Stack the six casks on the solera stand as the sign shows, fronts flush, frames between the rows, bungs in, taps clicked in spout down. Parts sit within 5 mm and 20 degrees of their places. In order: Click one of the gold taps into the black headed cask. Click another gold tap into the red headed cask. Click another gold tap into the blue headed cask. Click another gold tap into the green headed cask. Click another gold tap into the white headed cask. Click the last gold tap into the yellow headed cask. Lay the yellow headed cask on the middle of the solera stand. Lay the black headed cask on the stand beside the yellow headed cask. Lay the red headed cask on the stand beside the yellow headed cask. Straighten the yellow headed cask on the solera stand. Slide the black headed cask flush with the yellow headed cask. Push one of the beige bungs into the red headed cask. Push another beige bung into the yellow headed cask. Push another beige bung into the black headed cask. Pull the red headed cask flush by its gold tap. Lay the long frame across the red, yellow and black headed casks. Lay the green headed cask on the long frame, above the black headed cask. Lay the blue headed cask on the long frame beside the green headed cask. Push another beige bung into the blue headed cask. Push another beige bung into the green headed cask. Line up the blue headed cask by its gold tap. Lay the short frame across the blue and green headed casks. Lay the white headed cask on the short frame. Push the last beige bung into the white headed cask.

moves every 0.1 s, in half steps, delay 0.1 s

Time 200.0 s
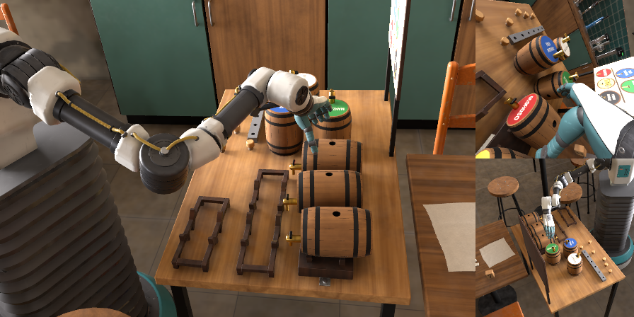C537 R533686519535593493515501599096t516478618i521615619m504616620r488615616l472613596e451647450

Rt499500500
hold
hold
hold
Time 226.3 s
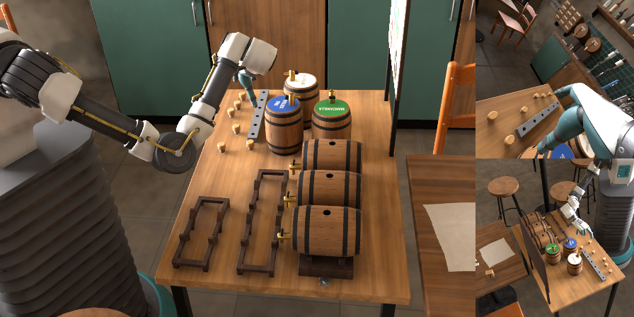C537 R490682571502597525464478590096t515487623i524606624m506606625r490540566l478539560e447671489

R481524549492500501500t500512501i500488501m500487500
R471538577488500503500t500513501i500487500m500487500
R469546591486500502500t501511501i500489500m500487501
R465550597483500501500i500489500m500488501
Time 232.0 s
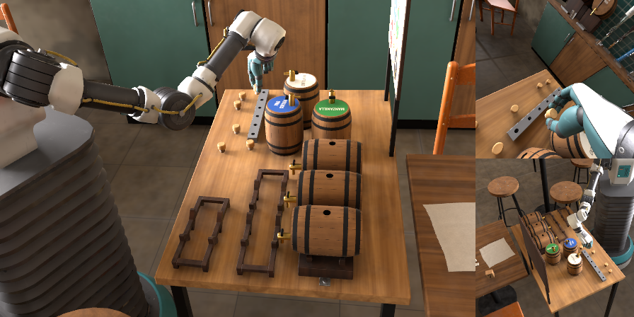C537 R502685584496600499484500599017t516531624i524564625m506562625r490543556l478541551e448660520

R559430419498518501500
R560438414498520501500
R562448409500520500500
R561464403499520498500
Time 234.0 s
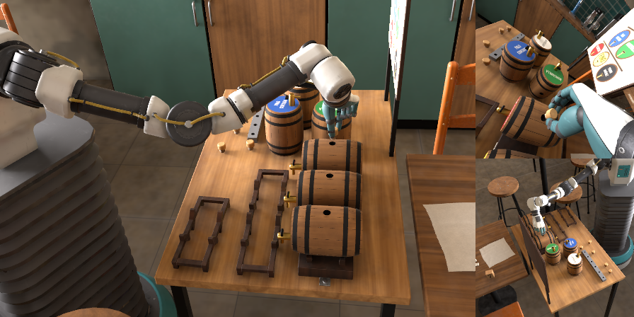C537 R544683516499600499532501595017t516530624i523563625m506562625r490543556l478541551e461647480

hold
hold
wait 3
R494494500
hold
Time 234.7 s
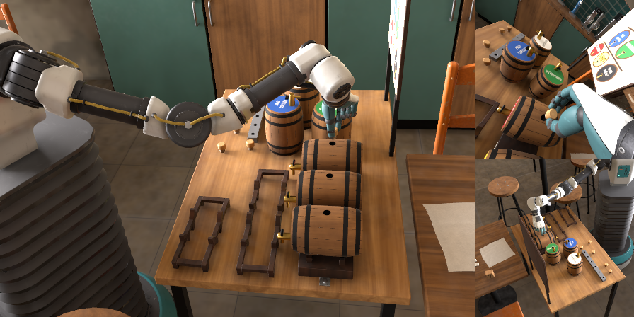C537 R544683516500600499532501595017t515530625i523563625m506562625r490543556l478541551e461647480

hold
hold
R494504496503500501500
R494510496
R494514496503502501500
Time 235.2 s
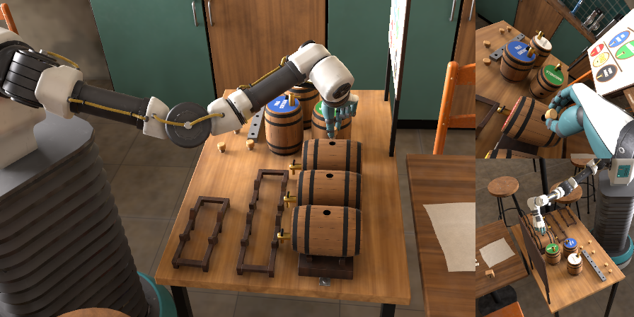C537 R544683516499600500532500595017t515530625i523563625m506562625r490543556l478541551e461647479

R495510498
R496508500
R498504501
R499504503
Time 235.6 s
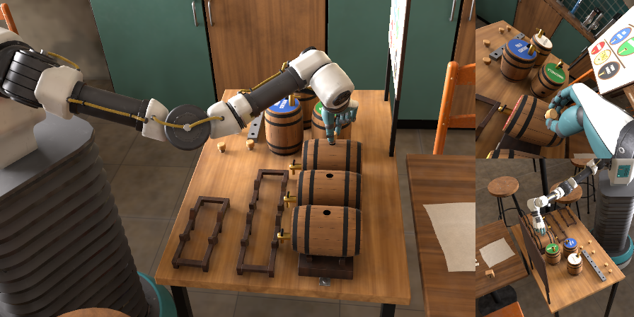C537 R544686516499600501533500594017t515530625i523563625m506562625r490543556l478541551e461648479

R499504503
R498504501
R496506500t499511497i499495498m500494498
Rt500513496i499494498
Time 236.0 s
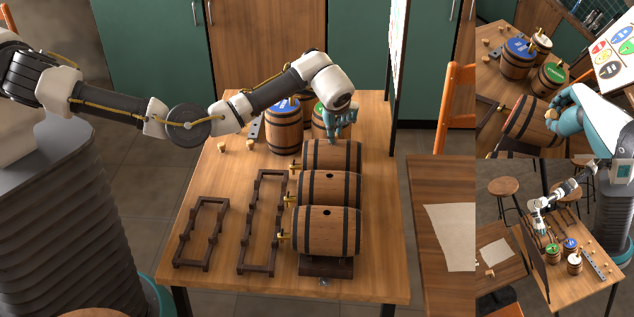C537 R544687516499600501533500594017t515530625i523563625m506561625r490543556l478541551e461647481

Rt500515496m500493498
Rt501515495i499493498
hold
Rm500493497
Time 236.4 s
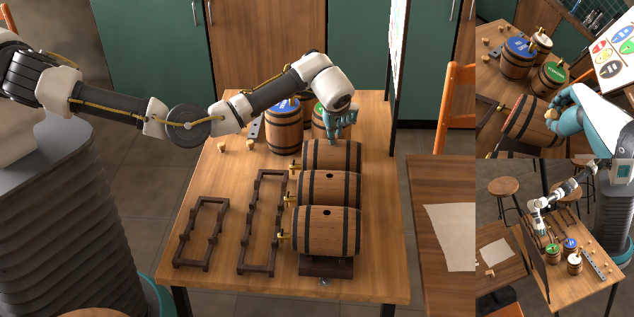C537 R544688516499600501533500594017t515530624i523563625m506561625r490543556l478541551e461648481

R496502500
R496504500
Rt500508498i500497499m500496499
R496500500t500501500i500501500m500500501
R496498500t500498500i500503500m500503500
Rt500496500i500505500m500505500
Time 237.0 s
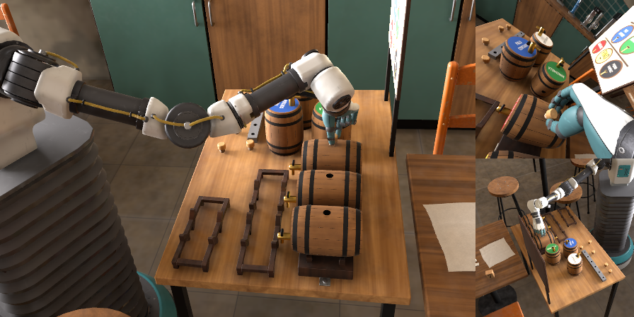C537 R544688516499600501533500594018t515530624i523563625m506561625r490543556l478541551e461648481

Rt500495500i500506500m500508499r500498502l500499501
Rt500495500i500503500m500506500r500499504l501497503
Rt500498500r500498507l500498505
hold
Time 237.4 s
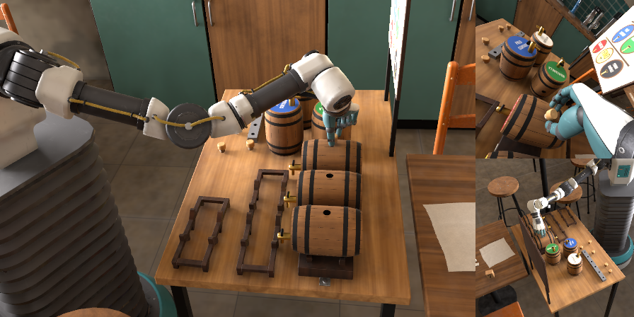C537 R544688516499600501533500594030t515524624i523569625m506569625r490542559l479539553e461648481

R493484499t500501500r500500504l500500502
R491462499499500498500i500501500r500500502l501500502
R491456499t500506500i500497500m500495500r500499503l501500504
R491468499
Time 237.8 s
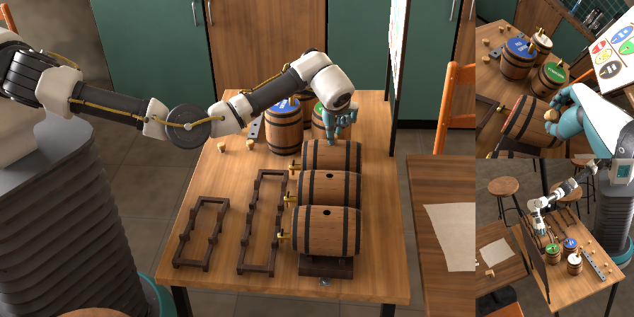C537 R544686516499600501533500594030t515524624i523569625m506569625r490541564l478539556e461648479

Rt500505500m500495500l500500502
Rt500504500i500497500m500495500
Rt500504500i500497500m500495500
Rt500504500i500497500m500495500
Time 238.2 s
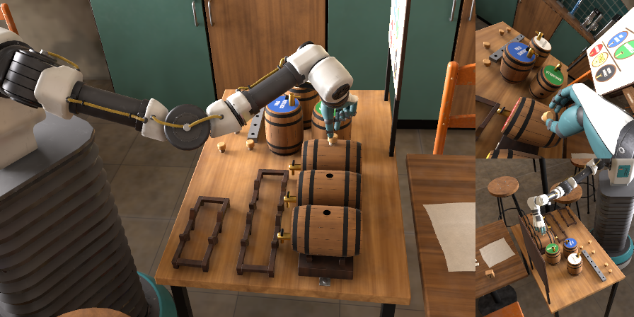C537 R543682516499600500533500594019t515530624i523565625m506563625r490540566l479539560e461647478

R496496500t500504500i500497500m500495500
Rt500504500i500497500m500495500
Rt500504500i500497500m500495500
Rt500505500i500496500m500495500
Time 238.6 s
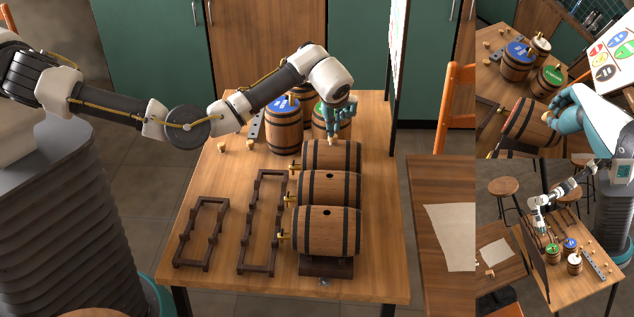C537 R543683516499600500533500594009t515535624i523561625m506557625r490540566l479539560e461647478

Rt500505500m500495500
Rt500505500i500496500
Rt500504500i500496501
Ri500496501
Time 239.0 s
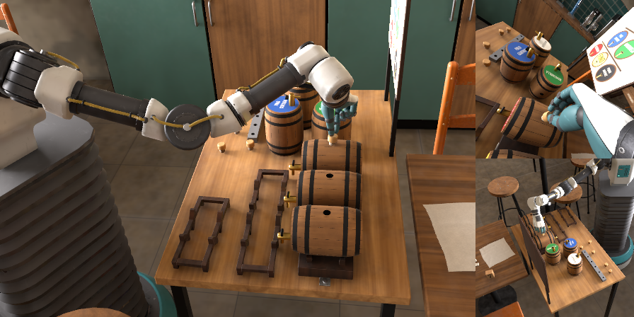C537 R543683516499600500533500594000t515540625i523557625m506551626r490540566l479539560e461647478

Ri500495500
Rt500504499i500498499m500498499
Rt500509497i499496498m500495498r500501498l500500498
Rr500500497l501500497
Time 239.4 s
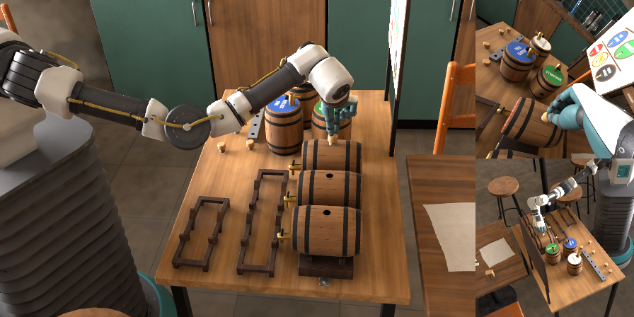C537 R543683516499600500533500594000t515542625i524553626m506551626r490540566l479539560e461647478

Rt500505498i500499499m500497498r500500497
Rr500500497l501501497
hold
Rr500501498
R497496497t500504499m499497499l500500499
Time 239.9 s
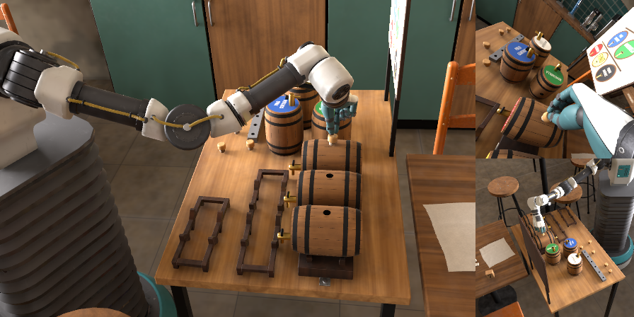C537 R543683516499600500533500594000t516543624i524553625m507551625r490540561l479540555e461647478

hold
hold
hold
R496500500499498498500
R494506500
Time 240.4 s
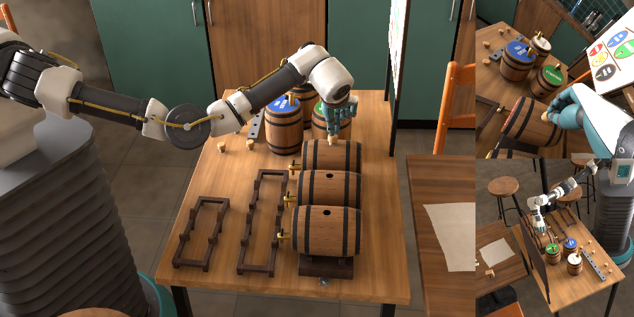C537 R544683516499600500533500594000t516543624i524553625m506551626r490541561l479540555e461647478

R494512500
R494514500
R496520500t500509497i499496499m500495498
R496526500t501515494i498494498m499493496r500501498l500501499
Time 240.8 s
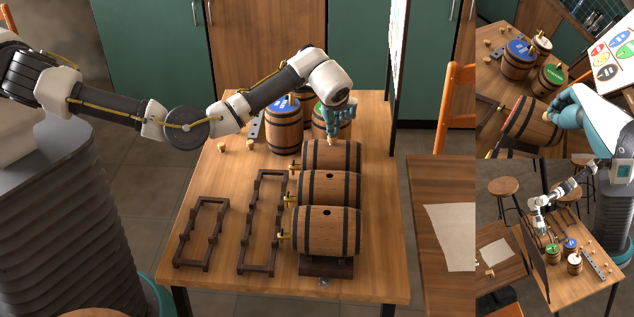C537 R543684516500600500532500595000t516543624i524553625m506550625r490541561l479540555e460648478

R496532502t501516494i498494498l500501498
R498536501r500501497
R498532501m500494497l500501498
Rr499501498l500501498
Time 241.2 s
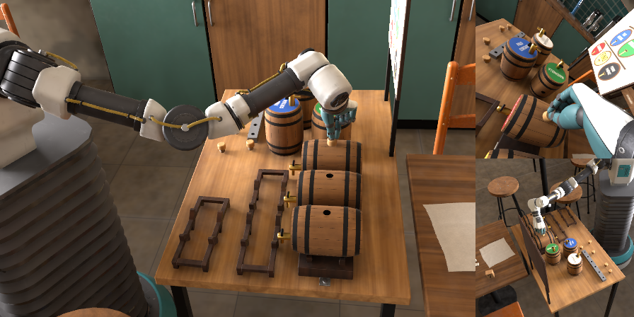C537 R544686516501600501532499595000t515546624i523553625m505549625r490542558l478541553e460648479

Rr499501498
hold
hold
hold
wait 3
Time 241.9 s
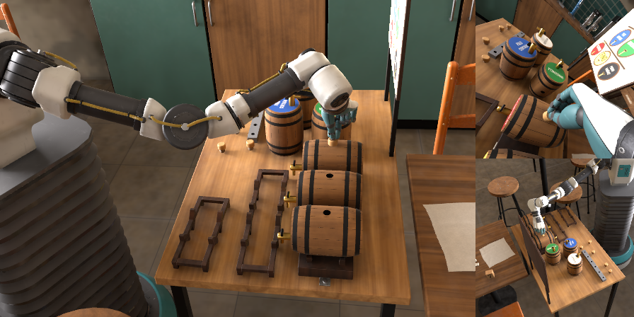C537 R544686516502600501532499595000t515546624i523553625m506550625r490543556l478542551e461648479

hold
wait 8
R491530504
hold
hold
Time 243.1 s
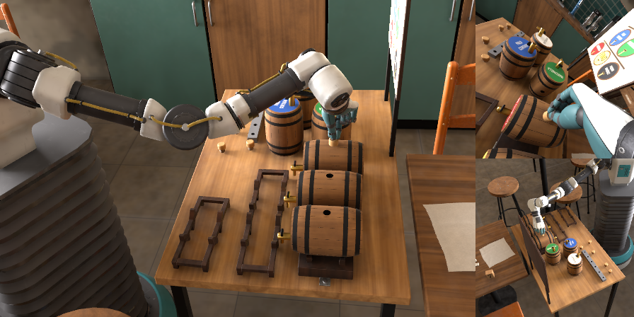C537 R544686515502600501533499595000t515546624i523553625m506550625r490543556l478542551e460648479

hold
hold
hold
hold
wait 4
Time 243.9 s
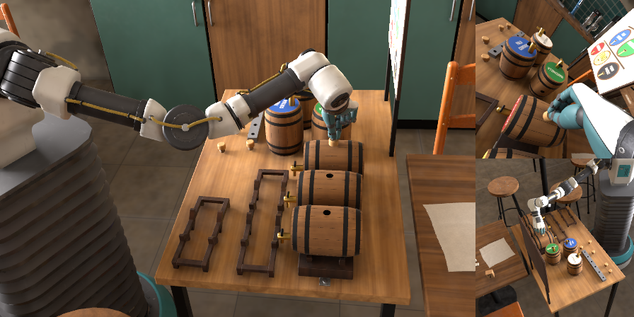C537 R544686515502600501533499595000t515546624i523553625m506550625r490543556l478542551e460648479

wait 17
R492504506
R490478506t502512495
R487462510499498503500t501504497i500500499m500500498r500499502l500499501
R479454511498496501500t500488500i501510500m501514500r501497504l501497503
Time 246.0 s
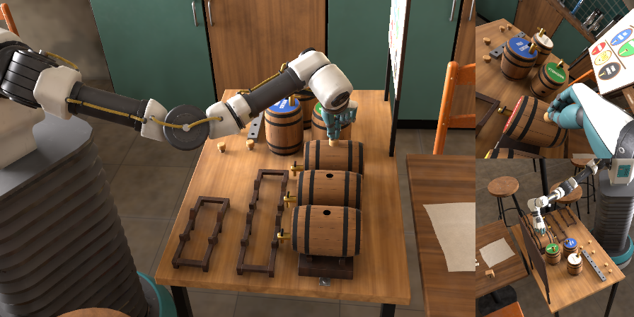C537 R543686516500600500532500595000t516546624i523553625m506549625r490543556l478542551e460648479

R451472527496492502500t499477501i501518500m501522501r500498508l501498507
R426492542494488502500t499476502m501520502r500499507
R404508555493484503500m500512501l500500504
R397514560493484505500i500504500r500500502l500500502
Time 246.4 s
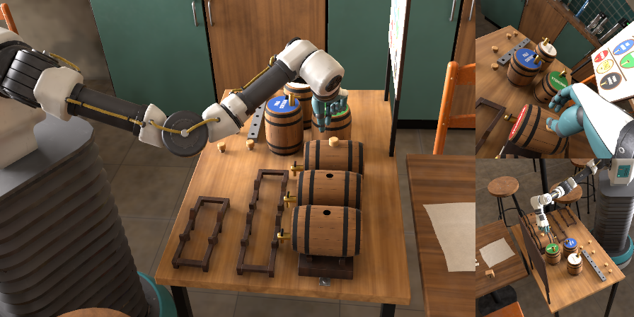C537 R534681522499600497526503596030t515525625i524570625m507570626r490540564l479539558e457653472

R392518563493484505500r500500502
R389520561495484504500r500500501
R389522561496484502500
R391524561500486500500
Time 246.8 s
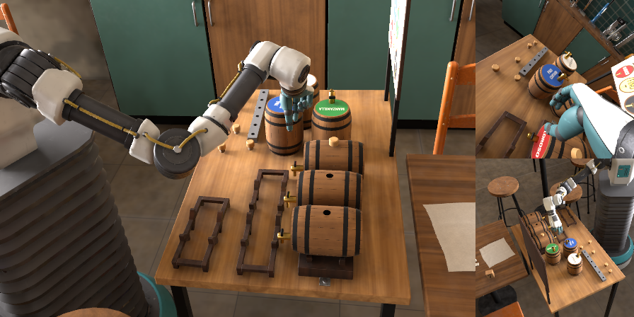C537 R516684532498600493517508598036t515521625i524572625m506573626r490540566l478539559e453658468

R394530564502486499500
R400536566503488501500
R402542567504488500500
R405544568506490500500
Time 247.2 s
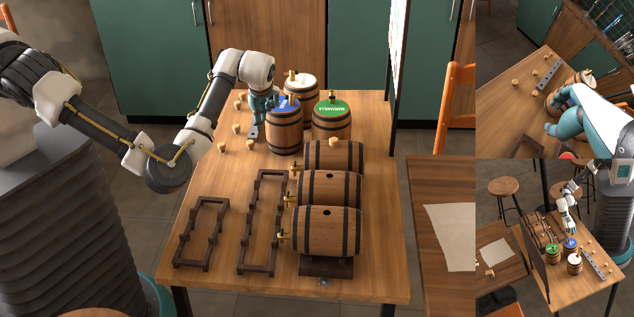C537 R494692545499600493507507599037t515521625i524572625m506573626r490540566l478539559e444671470

R408546565506490500500
R408548565506490500500
R414546558506490500500
R426540551507492497500
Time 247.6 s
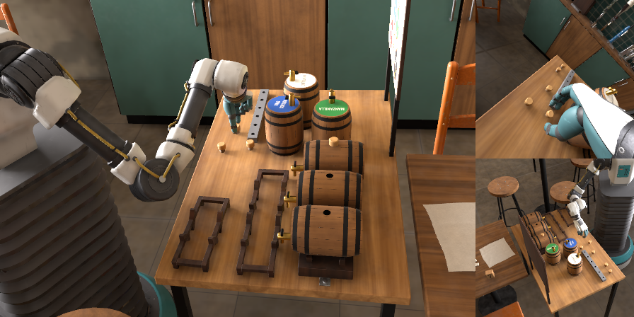C537 R476701558500600497500503600037t515521625i524572625m506573626r490540566l478539559e430686481

R452540531
R476542514
R493530503
hold
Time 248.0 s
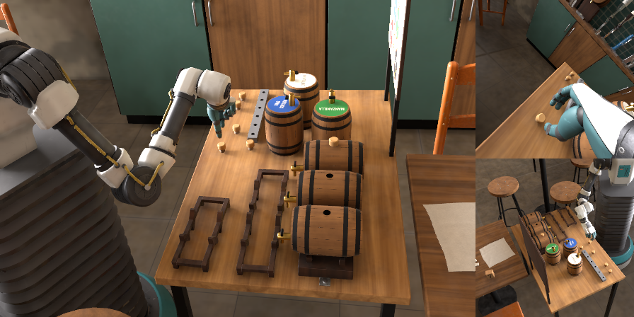C537 R468710563501600500498500600037t515521625i524572625m506573626r490540566l478539559e421691485

R498500501
hold
hold
hold
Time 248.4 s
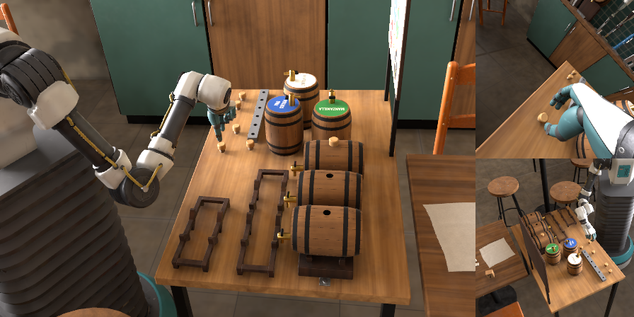C537 R468711564501600500498500600037t515521625i524572625m506573626r490540566l478539559e421691485

hold
R500496500
hold
hold
R498498501
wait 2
R496514502501500502500
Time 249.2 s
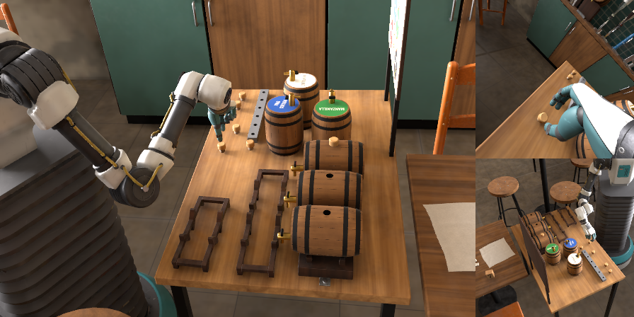C537 R469711564501600500498500600037t515521625i524572625m506573626r490540566l478539559e421691485

R497534503
R496548502
R498544501
R497534499
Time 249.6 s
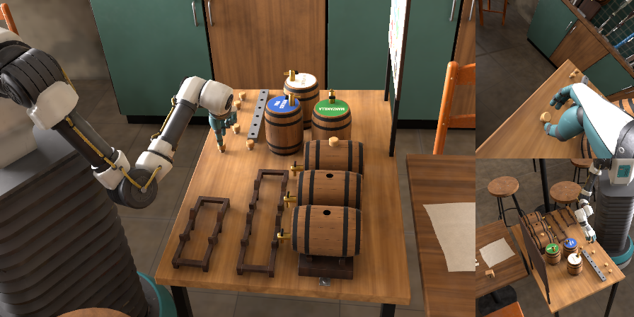C537 R468717564500600500498500600037t515521625i524572625m506573626r490540566l478539559e419692486

R498520501
R496508502
hold
hold
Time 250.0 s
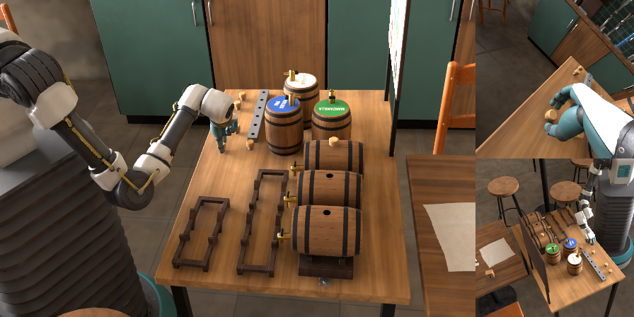C537 R468722564500600500498500600037t515521625i524572625m506573626r490540566l478539559e417693486

Rt500506500i500496500m500494500
hold
Rt500506499i500496500m500494499
Rt500505499i500496500m500494499
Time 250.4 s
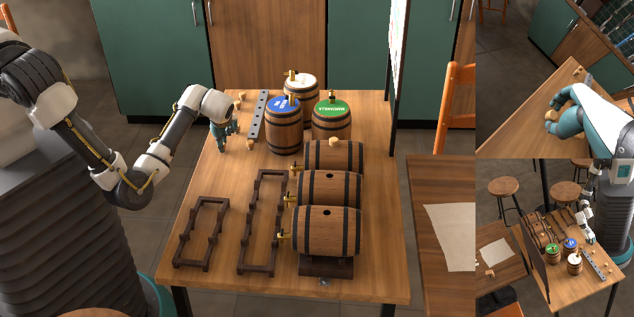C537 R468722564500600500498500600027t515526625i524569625m506568626r490540566l478539559e417693486

Rt500505500i500496500m500495500
Rt500503500i500496500m500496500
Rt500498500i500495500m500501500
Ri500495500
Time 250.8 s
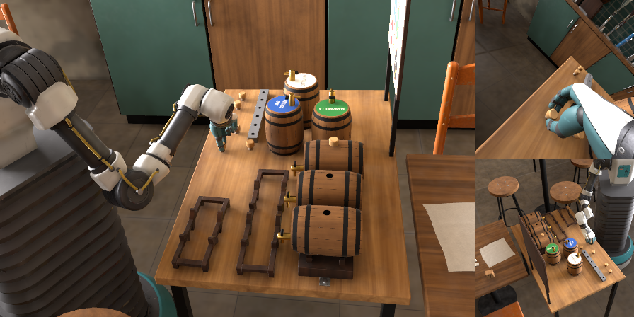C537 R468722564500600500498500600020t515529625i524564625m506564626r490540566l478539559e417693486

Ri500495500
Ri499495500
Rt500502500i499499500m500499500
Rt501507499i499498499m500497499r500500499
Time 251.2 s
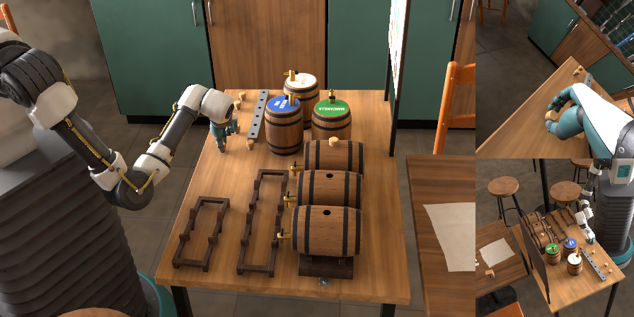C537 R468722564500600500498500600021t515526624i524560626m506565625r490540566l478539559e417693486

Rt501509498r500500497l501500497
hold
Rt500507498i499495498m500497499r500500497
Rt500508498i499493498m500496499r500500497l500500498
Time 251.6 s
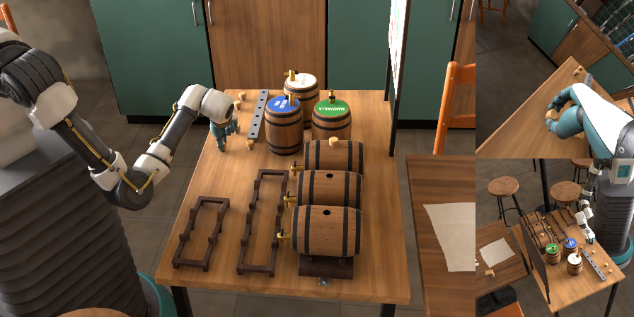C537 R468722564500600500498500600018t515529624i524561625m506563625r490540563l479539556e417693486

Rt501509498m500495498l500500498
Rr500500497l500501498
R497484499t501510498r500501497l501501498
R497460499l501501498
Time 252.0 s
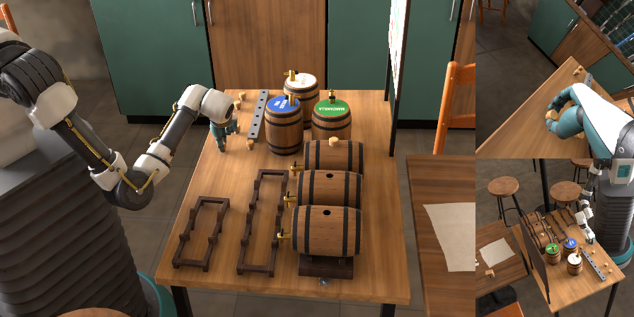C537 R468722564500600500498500600017t515529624i524560625m507562624r490540560l479540554e417693486

R508446492
R520448481498502501500m499496499r500501498l500501498
R540456461496504502500
R557456444497506503500
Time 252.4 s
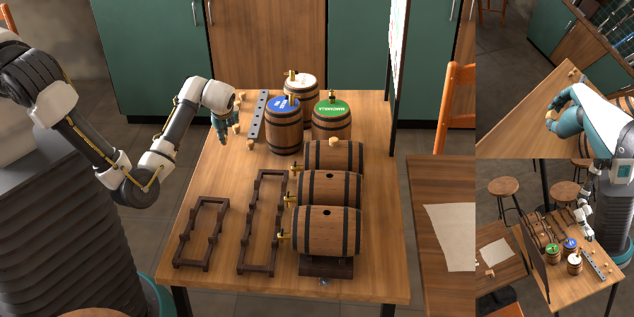C537 R471713562499600499499501600017t515529624i524560625m506563625r490541558l479541552e422691484

R571452431497506503500r499501499l499501499
R577450425496508502500
R577450425496508502500
R577452425495508504500
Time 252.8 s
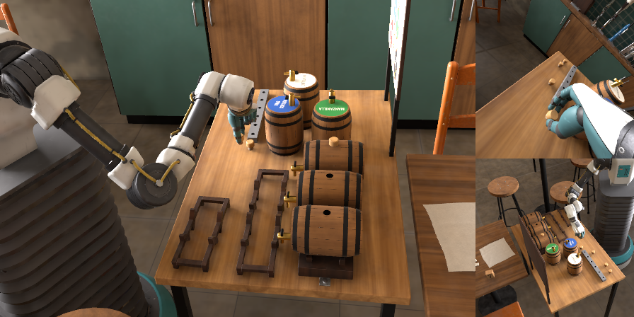C537 R485705549498600497503503600017t515529624i524560625m506563625r490542556l478542551e436679469

R576454423495508504500
R576456423496510502500
R575456421498510501500
R575454419498510501500
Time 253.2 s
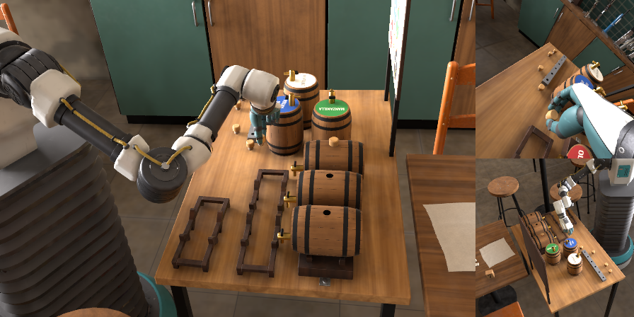C537 R500697534495600495509506599017t515529624i524560625m506563625r489542556l477542551e447661457

R574454417500510500500
R569456417500512500500
R568458413500512500500
R568458413502512499500
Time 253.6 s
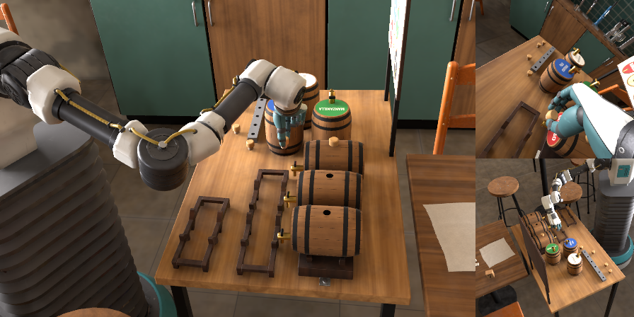C537 R515689518494600495516506599017t515529624i524560625m506563625r489542556l477542551e452645449

R566460409503512497500
R562462409503514497500
R558464406505514496500
R555466408504514494500
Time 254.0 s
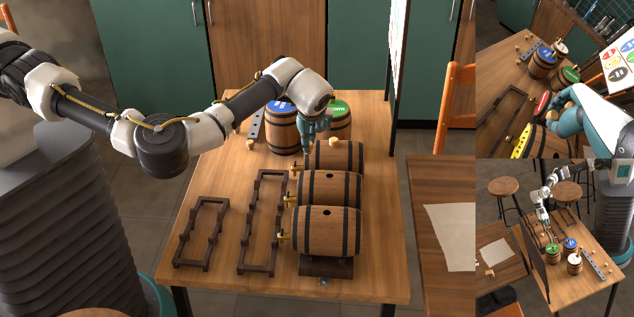C537 R528682501495600498525503597017t515530624i524559625m506563625r489542556l477542551e453635446

R544474419504512494500
R530486438502510495500
R516506461503506497500t501510497r500501499
R504526483
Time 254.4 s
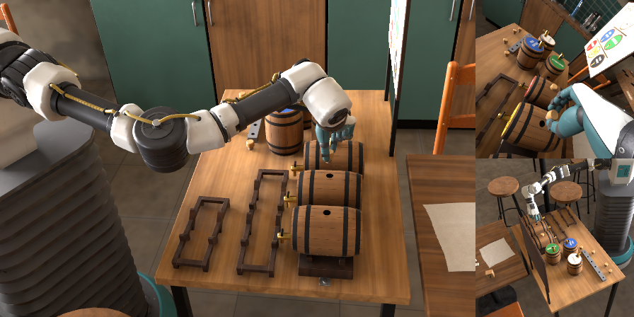C537 R538678486499600501532499595016t515530624i524559625m506563625r489542556l477542551e454632446

R497532497
R494520502
hold
hold
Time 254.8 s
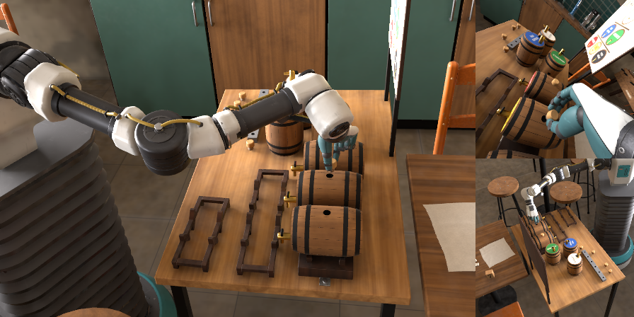C537 R538683485499600502532499595016t515530624i524559625m506563625r490543556l477542551e454634447

hold
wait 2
R491496499
hold
hold
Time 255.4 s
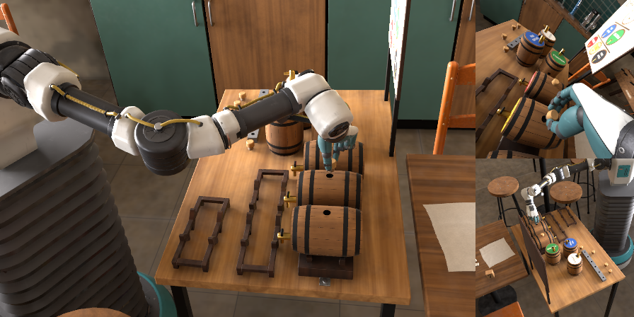C537 R538683485499600501532499595016t515530624i524559625m506563625r490543556l477542551e454634447

hold
R491500499
R488506496499500498500
R488510496
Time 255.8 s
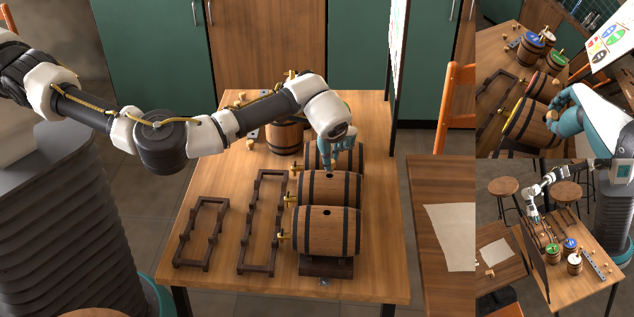C537 R537684485499600501532499595016t515530624i524559625m506563625r490543556l477542551e453632445

R493508499t500509498
R496506502
R497506503
R499506503
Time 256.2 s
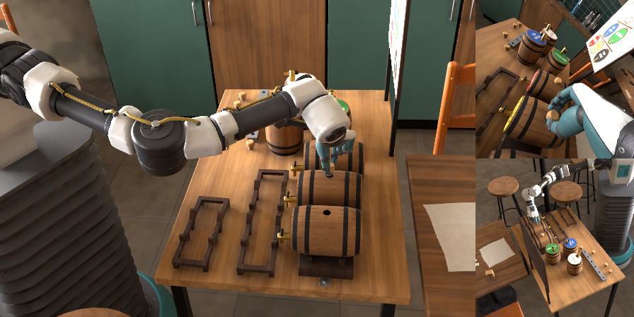C537 R537686485500600501532499595017t514530624i524559625m506563625r490543556l477542551e453632445

R499504503
R498504501
R496504500
Rt501511497m500495498
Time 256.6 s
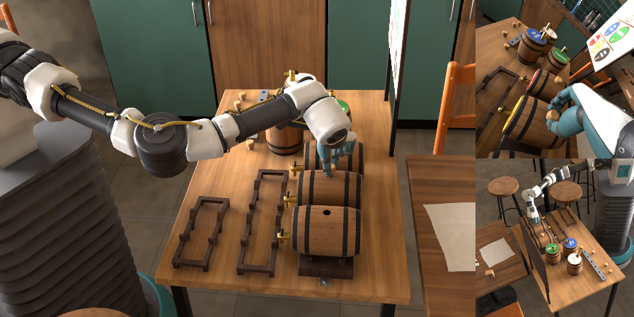C537 R537687485500600501532499595016t514530624i524559625m506563625r490543556l477542551e454635446

Rt501513497i499494498m500494498
Rt502514496i499493498m500493497
hold
hold
Rt501514496
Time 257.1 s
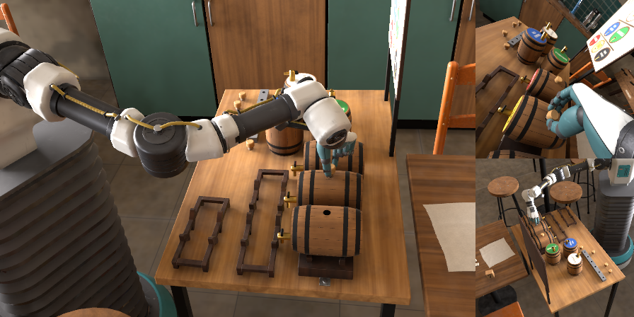C537 R537687485500600501532499595016t514530624i524559625m506562624r490543556l477542551e454635447

R494500500
R494496500
R496494500
R496490502
